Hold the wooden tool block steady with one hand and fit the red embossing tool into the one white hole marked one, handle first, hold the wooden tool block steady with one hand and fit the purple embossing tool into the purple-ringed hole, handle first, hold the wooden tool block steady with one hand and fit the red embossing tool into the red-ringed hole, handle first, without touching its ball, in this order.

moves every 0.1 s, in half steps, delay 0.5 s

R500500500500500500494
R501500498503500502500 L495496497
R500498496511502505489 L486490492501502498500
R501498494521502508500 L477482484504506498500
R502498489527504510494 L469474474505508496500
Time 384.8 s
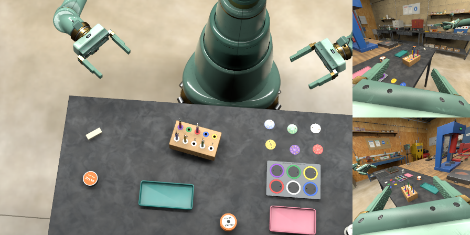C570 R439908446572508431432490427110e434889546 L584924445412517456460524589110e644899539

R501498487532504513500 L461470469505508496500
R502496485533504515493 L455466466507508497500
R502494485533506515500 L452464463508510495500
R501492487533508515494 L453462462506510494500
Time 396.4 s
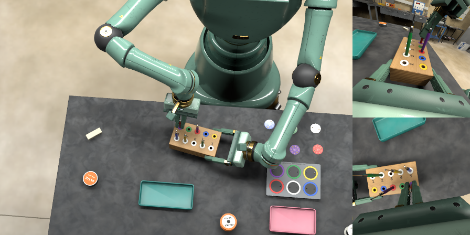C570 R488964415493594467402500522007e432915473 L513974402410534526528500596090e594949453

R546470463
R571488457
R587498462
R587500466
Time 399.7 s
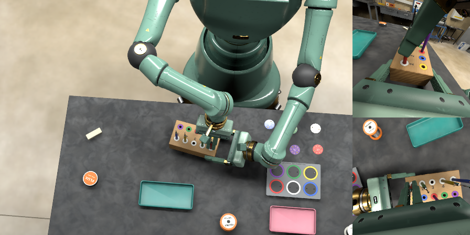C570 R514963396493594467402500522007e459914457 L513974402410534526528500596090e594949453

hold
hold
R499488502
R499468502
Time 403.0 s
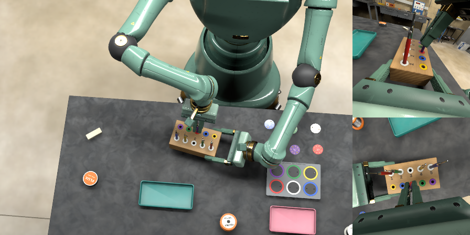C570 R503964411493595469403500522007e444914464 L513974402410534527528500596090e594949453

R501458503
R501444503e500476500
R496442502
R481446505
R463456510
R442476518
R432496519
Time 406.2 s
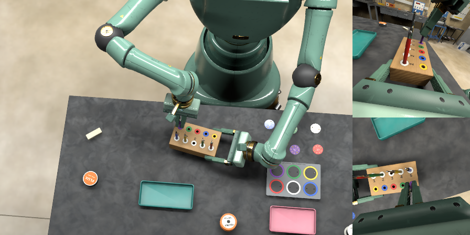C570 R488963415493595471402500522007e433914472 L513974402410534527528500596090e594949453

hold
R501500503
R501488503
R499466502
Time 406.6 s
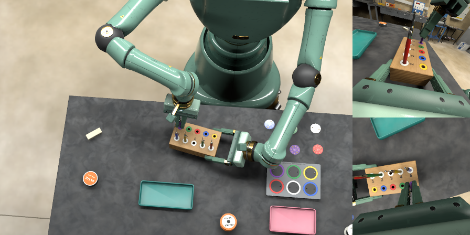C570 R488964415493595471403500522007e433915472 L513974402410534526528500596090e594949453

R500442500
R500422500
R511422493
R533436478500500500500
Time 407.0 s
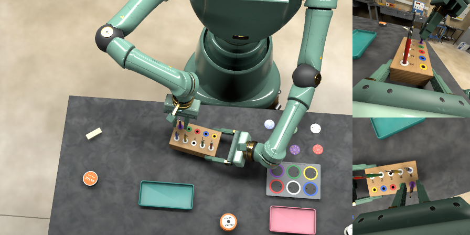C570 R488964415493595471403500522026e433915472 L513974402410534526528500596090e594949453

R555456461497500501500
R572480448496500500500
R582496440496500500491
R585502438494498501500
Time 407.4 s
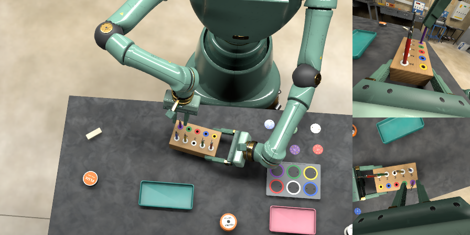C570 R488953415493595471403500522026e433909472 L513974402410534527528500596090e594949453

R571518450494498501500
R542546470496500500500
R517566487
R505574496
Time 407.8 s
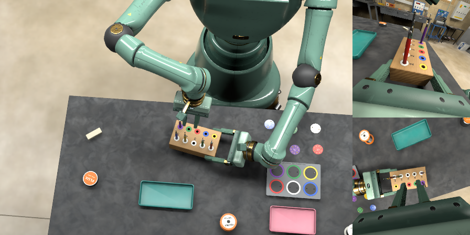C570 R499943407493595470403500522026e444902465 L513974402410534526528500596090e594949453

R503564499
R500548500
R500530500
R499516502
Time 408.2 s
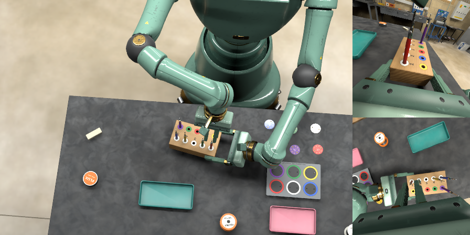C570 R513948396493594468402500522017e459904457 L513974402410534526528500596090e594949453

R501506503
hold
R500500500
hold
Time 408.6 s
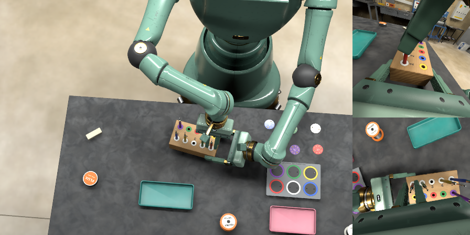C570 R514961396493594467402500522017e459913457 L513974402410534526528500596090e594950453

hold
hold
R499500502500500500483
hold
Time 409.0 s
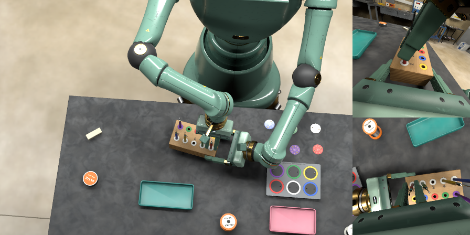C570 R514964396493594467402500522017e459914457 L513974402410534526528500596090e594949453

hold
hold
hold
hold
R500482500
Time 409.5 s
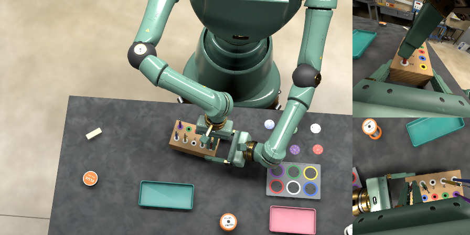C570 R514964396493594467402501522007e459914457 L513974402410534526528500596090e594949453

R500462500
R502450501
R501448503
R500446512
R494448525
R478468543
